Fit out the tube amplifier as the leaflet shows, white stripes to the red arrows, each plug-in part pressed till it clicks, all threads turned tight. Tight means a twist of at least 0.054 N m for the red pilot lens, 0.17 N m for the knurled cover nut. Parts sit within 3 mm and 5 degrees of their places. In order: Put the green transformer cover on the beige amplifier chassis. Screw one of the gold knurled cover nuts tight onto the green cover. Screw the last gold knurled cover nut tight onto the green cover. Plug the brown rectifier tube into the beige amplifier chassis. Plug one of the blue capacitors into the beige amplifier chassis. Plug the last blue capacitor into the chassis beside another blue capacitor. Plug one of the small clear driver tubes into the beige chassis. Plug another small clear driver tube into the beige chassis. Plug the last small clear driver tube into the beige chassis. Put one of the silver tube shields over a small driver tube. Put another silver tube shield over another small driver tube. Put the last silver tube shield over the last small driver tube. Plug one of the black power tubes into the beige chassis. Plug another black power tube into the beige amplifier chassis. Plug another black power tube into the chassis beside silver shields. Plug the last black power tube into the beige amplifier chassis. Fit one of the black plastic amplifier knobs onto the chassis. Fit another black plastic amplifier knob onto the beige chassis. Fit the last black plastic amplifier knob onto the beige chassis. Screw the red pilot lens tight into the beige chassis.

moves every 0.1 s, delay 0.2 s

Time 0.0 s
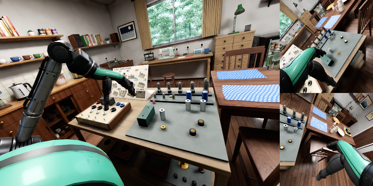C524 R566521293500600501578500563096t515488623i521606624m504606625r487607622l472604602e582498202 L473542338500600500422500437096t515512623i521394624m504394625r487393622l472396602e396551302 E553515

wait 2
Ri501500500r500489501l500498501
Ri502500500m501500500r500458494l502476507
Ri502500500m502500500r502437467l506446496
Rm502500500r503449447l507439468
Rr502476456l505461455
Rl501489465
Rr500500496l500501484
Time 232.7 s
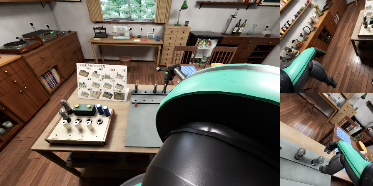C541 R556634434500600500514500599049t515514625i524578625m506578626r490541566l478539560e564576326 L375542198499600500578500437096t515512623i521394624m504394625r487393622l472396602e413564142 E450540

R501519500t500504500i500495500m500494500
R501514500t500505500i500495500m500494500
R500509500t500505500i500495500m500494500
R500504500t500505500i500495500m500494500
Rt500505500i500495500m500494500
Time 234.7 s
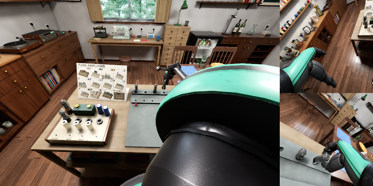C541 R553626432500600501512499599019t516529624i527564625m506560625r490541559l479540553e567575324 L375541198499600500578500437096t515512623i521394624m504394625r487393622l472396602e413564142 E450540

R462465480499496500500r500501498l500501499e508498496
R457471477499496500500e504500497
R455476476499496500500
R454480475499496501500t503535485r499501499l500501499
R452483475499496501500
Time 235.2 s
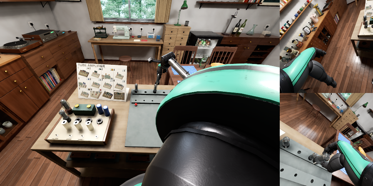C541 R533608421501600500505500600019t516529624i526564626m507560625r490542556l478541552e571575322 L375541198499600500578500437096t515512623i521394624m504394625r487393622l472396602e413564142 E450540

R451485475500496500500
R451487474500496500500
R451490474499496501500
R451492474499496501500
R451493474499496501500
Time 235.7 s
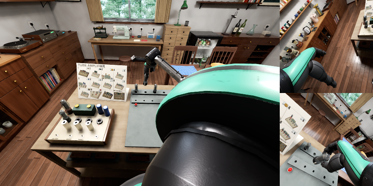C541 R507601407500600501498499600019t516529624i526564626m507560625r489543556l478542551e566576325 L375541198499600500578500437096t515512623i521394624m504394625r487393622l472396602e413564142 E450540

R451494474499496500500
R450496474499496500500
R450497474500496501500
R451498473500496501500
R451499473500496500500
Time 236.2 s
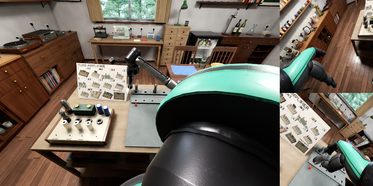C541 R480598393500600500491500600019t516529624i526564626m507560625r489543556l478542551e553579329 L375541198499600500578500437096t515512623i521394624m504394625r487393622l472396602e413564142 E450540

R451501474499496500500
R451503474499496501500e465505501
R451504473500496501500e465504499
R451504474500496501500i495478491
R452506474500496500500
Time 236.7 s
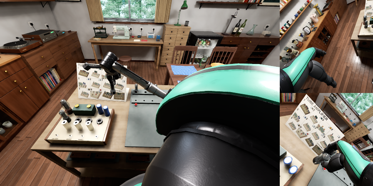C541 R453599378500600500484500599019t516529624i526564626m507560625r489543556l478542551e534582330 L375541198499600500578500437096t515512623i521394624m504394625r487393622l472396602e413564142 E450540

R452508474500496500500
R452510474500496501500
R452511474500497501500
R453514474500497501500
R454517474500496501500
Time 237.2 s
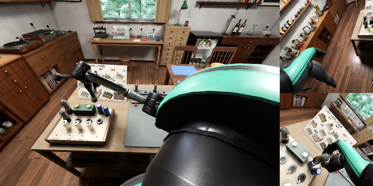C541 R427603363500600500477500597019t516529624i526564626m507560625r489543556l478542551e513584325 L375542198499600500578500437096t515512623i521394624m504394625r487393622l472396602e413564142 E450540

R456522476500496500500
R459526478500496500500e471495485
R467528482500497501500
R477529487500497501500
R488526493t504535485i494477491m499484492
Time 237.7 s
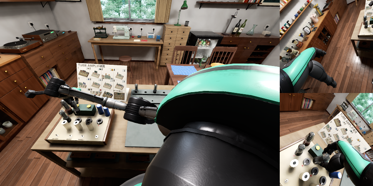C541 R404615351500600500471500596019t516529624i526564626m507560625r489543556l478542551e496582316 L375542198499600500578500437096t515512623i521394624m504394625r487393622l472396602e413564142 E450540

R495520498500499501500
R499511500
R501504500
hold
hold
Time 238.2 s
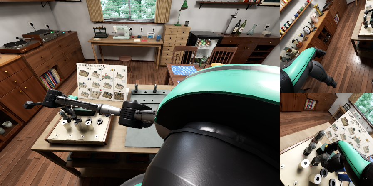C541 R400624349500600500468500595019t517529624i526564626m507560625r489543556l478542551e494583313 L375542198499600500578500437096t515512623i521394624m504394625r487393622l472396602e413564142 E450540

hold
R501502500501501499500
R502504501503501497500
R502504501503501497500
R502504500503501497500
R502504500503501497500
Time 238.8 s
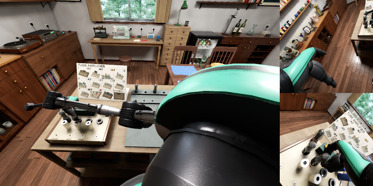C541 R401626349503600503470498595019t517529624i526564626m507560625r489543556l478542551e493583313 L375542198499600500578500437096t515512623i521394624m504394625r487393622l472396602e413564142 E450540

R502504500
R501505500
R500505500
R500505500
R500505500
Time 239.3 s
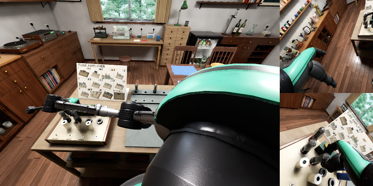C541 R402628350506600505471496595019t517529624i526564626m507560625r489543556l478542551e492583312 L375542198499600500578500437096t515512623i521394624m504394625r487393622l472396602e413564142 E450540

R500505500
R501505500
R501505499
R501507499i494476490m498485493
R501509500
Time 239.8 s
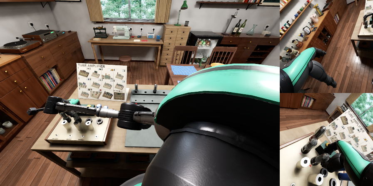C541 R401630350505600506470496595019t517529624i526564626m507560625r489543556l478542551e492583312 L375542198499600500578501437096t515512623i521394624m504394625r487393622l472396602e413564143 E450540

R501511500
R501513500
R502515500
R502516500t504536484i496481493m500483491
hold
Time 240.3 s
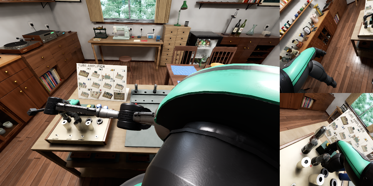C541 R401631350504600506470495595019t516529624i525564626m505560625r489543556l478542551e491583312 L375542198499600500578501437096t515512623i521394624m504394625r487393622l472396602e413564143 E450540

hold
hold
R501508500t502526491i497486496m499488495
R501502500t501508498i499496499m500496499
R501500500t500499500i500500499m500501500
R501499500t500499500i500501500
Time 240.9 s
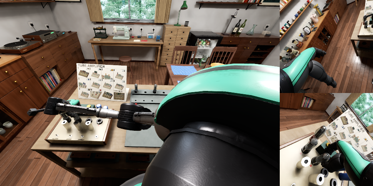C541 R401630349505600506470496595020t515528624i525566626m506561625r489543556l478542551e492583311 L375542198499600500578500437096t515512623i521394624m504394625r487393622l472396602e413564142 E450540

R501492500t500499500i500502500m500502500
R501483500t500498500i500502500m500502500
R502473502t500494500i500505500m500508500r500499502l500499501
R505469507500499499500t500490500i499510500m500513500r500499504l501498503e504493512
R515472519500497499500t500487500i499514500m500517500r500498507l501498506e513494519
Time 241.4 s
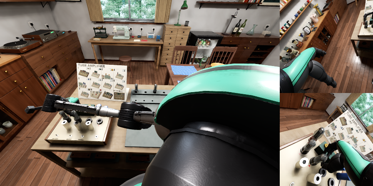C541 R402624350505600506470496595027t515525624i525569626m506565625r489542556l478542551e493582313 L375542198499600500578500437096t515512623i521394624m504394625r487393622l472396602e413564142 E450540

R526478532500495499500t500490500i499510500m500513500l501499503
R534484538500495499500r500500503l500500502
R537488539501495499500i500501500r500500502l500500502
R538492538501494498500r500500502
R538493536501494498500
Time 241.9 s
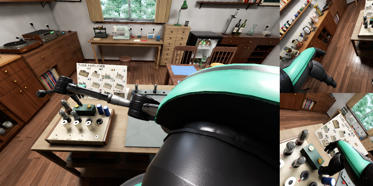C541 R416613366507600507463496593056t515512624i524583626m506582625r490541563l478540556e505581323 L375542198499600500578500437096t515512623i521394624m504394625r487393622l472396602e413564142 E450540

R540495535500495499500r500500502l501500502
R541495535500495499500
R542496534501494499500e537493514
R543498533501494499500l500499501e538491512
R544499532500495499500
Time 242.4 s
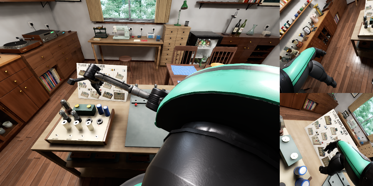C541 R438610385509599509452496588056t515511624i524583626m506582625r490540566l479540559e525580332 L375542198499600500578500437096t515512623i521394624m504394625r487393622l472396602e413564142 E450540

R543498531500495498500
R544500530501495498500
R545501529501495499500
R546501528501494499500
R546501528501494499500
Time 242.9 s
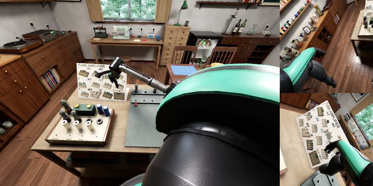C541 R462611402510599510444497583056t515511624i524583626m506582625r490540566l478539560e544574335 L375542198499600500578500437096t515512623i521394624m504394625r487393622l472396602e413564142 E450540

R547502526500495499500
R547503525500495498500
R547504524501495498500
R548506523501495499500
R549507522501494499500
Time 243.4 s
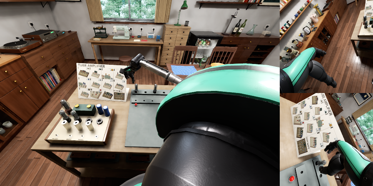C541 R487612417512599512435498576056t515511624i524583626m506582625r490540566l478539560e559567335 L375542198499600500578500437096t515512623i521394624m504394625r487393622l472396602e413564142 E450540

R549507521501494498500
R549509520501495498500
R549511518500495499500
R549514516500495499500
R548517514501495498500
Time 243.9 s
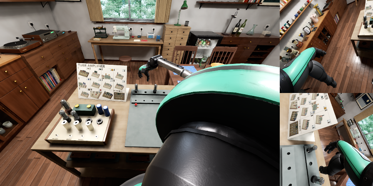C541 R514617428512598514427499569056t515511624i524583626m506582625r490540566l478539560e567561333 L375542198499600500578500437096t515512623i521394624m504394625r487393622l472396602e413564142 E450540

R541520511501495498500
R533522508500496498500
R521520505
R510518502500499499500
R504510501501499499500
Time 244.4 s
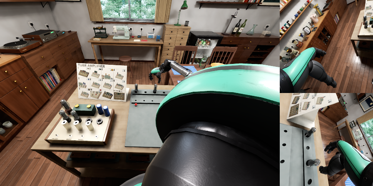C541 R534629434512598516422500563056t515511624i524583626m506582625r490540566l478539560e565565333 L375542198499600500578500437096t515512623i521394624m504394625r487393622l472396602e413564142 E450540

R501503500
hold
hold
hold
hold
R500503500t500505500i500496500m500495500
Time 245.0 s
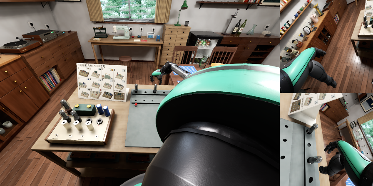C541 R534630434513598516422500562056t515511624i524582626m506582625r490540566l478539560e564566333 L375542198499600500578500437096t515512623i521394624m504394625r487393622l472396602e413564142 E450540

R500507500
R499513499t500505500i500495500m500495500
R499518499t500504500i500494500m500495500
R500520500t500504500i500494500m500495500
R501519500t499504500i500494500m500495500
R501514500t499504500i500493500m500495500
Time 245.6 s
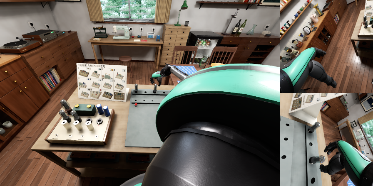C541 R534637434513598517421500562043t516517624i524576626m506575625r490540566l478539560e559569333 L375542198499600500578500437096t515512623i521394624m504394625r487393622l472396602e413564142 E450540

R500509500t500504500i500493500m500495500
R500504500t500504500i500493500m500495500
Rt500504500i500493500m500495500
Rt500504500i500493500m500495500
Rt500502500i500498499m500495500
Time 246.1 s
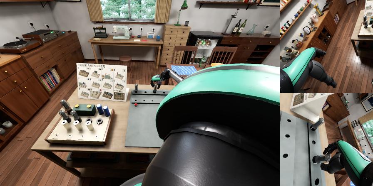C541 R534642434513598517421500562028t515523624i524565626m506567625r490540566l478539560e556570334 L375542198499600500578500437096t515512623i521394624m504394625r487393622l472396602e413564142 E450540

Rt500500499m500495500
Rt500502500i499497499m501500500
Rt501516497i498490498m500495498r500500499l501500499
R500499500t503528492i498485496m500490495r500500497l501500497
R500496500t503528491i498485495m499488494
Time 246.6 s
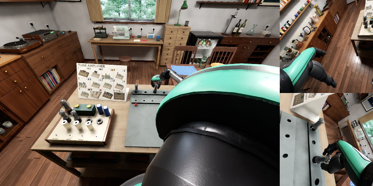C541 R534642434513598517421500562025t515523625i524563626m506563626r490540566l478539560e556570334 L375542198499600500578500437096t515512623i521394624m504394625r487393622l472396602e413564142 E450540

R500491500t503528490i497483494m499486494r500500497l501500497
R500485500t503528490r500500497l501501497
R498481500t503529490i496482494
R490479498500502500500m500486494r500500497l500500498
R479479495500505500500r500501497l500500498e517488498
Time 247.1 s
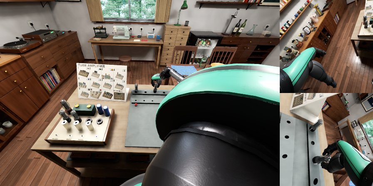C541 R534638434513598517421500562021t515526624i524562626m505562625r490540561l479539555e560569333 L375542198499600500578500437096t515512623i521394624m504394625r487393622l472396602e413564142 E450540

R467478490500506500500t504531488i497482493m500486493l500500498
R458477486499507501500t504535486i497480492m499484492r500501498l500501498
R453478483499509501500t504537484i496479491m499483491r500501498
R451479481500509501500l500501499
R451480479500509501500r500501499l500501499
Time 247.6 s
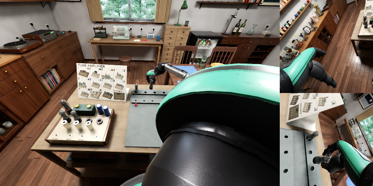C541 R519626429515598515429500570020t515527624i525561626m505562625r490541558l479540552e567563333 L375542198499600500578500437096t515512623i521394624m504394625r487393622l472396602e413564142 E450540

R452481478499509501500t505536485r500501499
R453482477499510501500
R453483476499510501500
R454484474499509500500
R454485472500509500500
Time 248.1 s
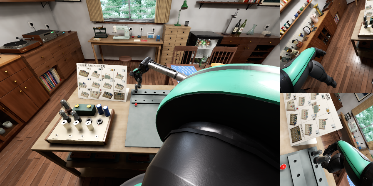C541 R493616417517598512443500582020t514527624i523561626m504562625r490542556l478541551e560566334 L375542198499600500578500437096t515512623i521394624m504394625r487393622l472396602e413564142 E450540

R454486471500509500500
R455487470499509500500
R456488469499509500500
R456489468500509500500
R456490467500509500500
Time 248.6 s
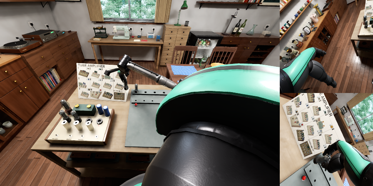C541 R468608401519598508458500591020t514527624i523561626m504562625r490542556l478541551e543574335 L375542198499600500578500437096t515512623i521394624m504394625r487393622l472396602e413564142 E450540

R457492465500509500500
R459494464499509500500
R460496463499510500500
R461499461500510500500
R461502460500509500500t503536485m501483492l500501500e459500487
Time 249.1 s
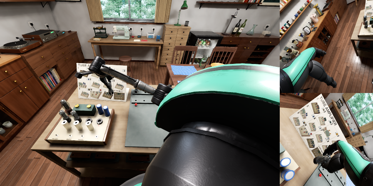C541 R445603382519598505474500597020t514527624i523561626m504562625r490542556l478541551e520578332 L375542198499600500578500437096t515512623i521394624m504394625r487393622l472396602e413564142 E450540

R463506460500509499500e460499485
R465511460500509499500e462500481
R468519461499509500500
R473526464499509500500
R481531472500508500500
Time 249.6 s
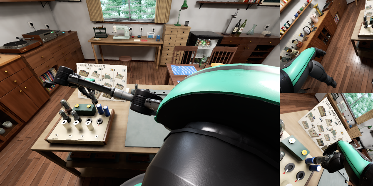C541 R425607360521598502492500600020t514527624i523561626m505562625r490542556l478542551e499578322 L375542198499600500578500437096t515512623i521394624m504394625r487393622l472396602e413564142 E450540

R489533482500506500500
R495528491500504500500
R498521497500502501500
R500511499500501501500
hold
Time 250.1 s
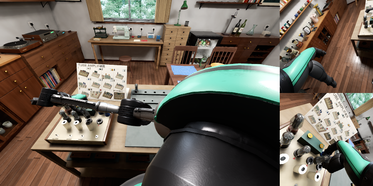C541 R418622349521598499504500600020t513527624i523561626m505562625r490542556l478542551e492581313 L375542198499600500578500437096t515512623i521394624m504394625r487393622l472396602e413564142 E450540

hold
hold
R500500500
R500502501500501501500
R500504501501501503500
R500505501501501503500
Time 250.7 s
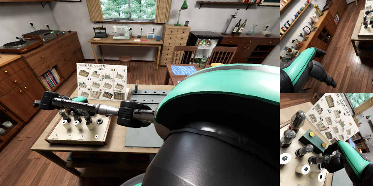C541 R418624349520598499505500600020t513527624i523561626m505562625r490542556l478542551e492582313 L375542198499600500578500437096t515512623i521394624m504394625r487393622l472396602e413564142 E450540

R500505501501501503500
R500505501
R500505500
R500505500
R500504500
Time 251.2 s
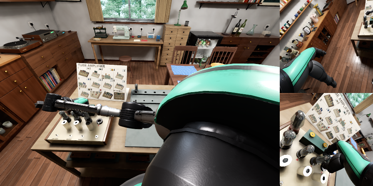C541 R417627349516599500507499600020t513527624i523561626m505562625r490542556l478542551e493583312 L375542198499600500578500437096t515512623i521394624m504394625r487393622l472396602e413564142 E450540

R500504500
R500505500
R501505500
R501504500
R501506500
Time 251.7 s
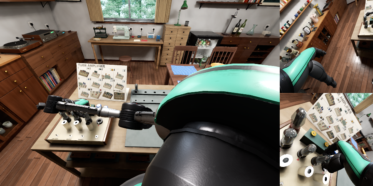C541 R417630349516599500506499600020t513527624i523561626m505562625r490542556l478542551e493584312 L375542198499600500578500437096t515512623i521394624m504394625r487393622l472396602e413564142 E450540

R500508500
R500510500
R501512500t506536485m500482491
R501514500
R501515500499500500500
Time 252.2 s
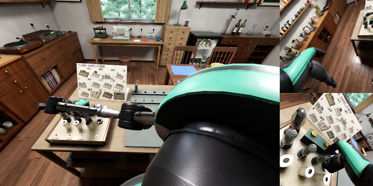C541 R416631350516599501507498600020t513527624i523561626m505562625r490542556l478542551e492584312 L375542198499600500578501437096t515512623i521394624m504394625r487393622l472396602e413564143 E450540

R501515500
hold
hold
R501508500t504525492i499487495m500489495
R501502499t501506499i500497499m500497499
R500501500t500499500i499501500m500501500
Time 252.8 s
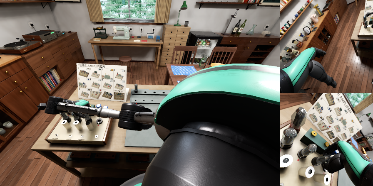C541 R416631350515599501507498600020t513526624i523560626m506562625r490542556l478542551e492584312 L375542198499600500578501437096t515512623i521394624m504394625r487393622l472396602e413564143 E450540

R500499500t499498500i499501500m500501500
R500492499t500499500i499502500m500502500
R501484499t500499500i500502500m500502500
R501474500500499500500t501495500i499509500m500506500r500499502l500499501
R505467500500498500500t501491500i500515499m500513500r500497503l501498505e505494511
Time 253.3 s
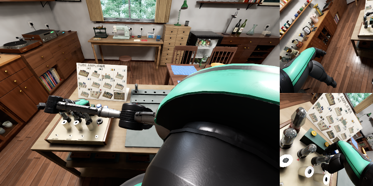C541 R417628349516599500507499600026t513523624i523564626m506566625r490542556l478542551e494583312 L375541198499600500578500437096t515512623i521394624m504394625r487393622l472396602e413564142 E450540

R519466501500495500500t502487500i500519499m500516500r500498506l500499503e519500517
R534470502500492499500t501492500i501512499r500499504l501498505e534507520
R545477505500491499500t501496500i501505500m501505500r500500503l501499504e544509520
R550483508500491499500i501500500r500500502
R551488511500491498500r500500502l500500502
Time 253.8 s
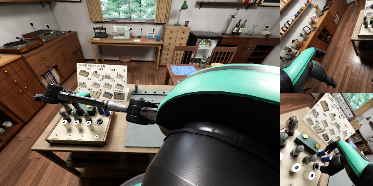C541 R427612350515599502498499600056t514511624i523583625m506582625r490540562l478540556e507585321 L375542198499600500578500437096t515512623i521394624m504394625r487393622l472396602e413564142 E450540

R550491514500491498500r500500502l500500502
R549493519500491499500r500500502
R548496523500491499500r500500502
R546498526500491499500e555485509
R544499529500491499500e553479507
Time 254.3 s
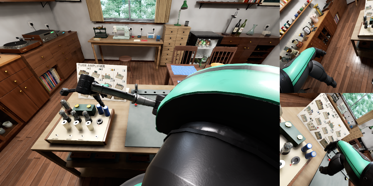C541 R454607358516599505480498598056t515511624i524583625m507582625r490540565l479539560e537584328 L375542198499600500578500437096t515512623i521394624m504394625r487393622l472396602e413564142 E450540

R541500533500491499500e549476504
R538502536500491499500e544474502
R534504539500491499500e537474501
R531504542500491499500e530475501
R527506544501491499500e521479501
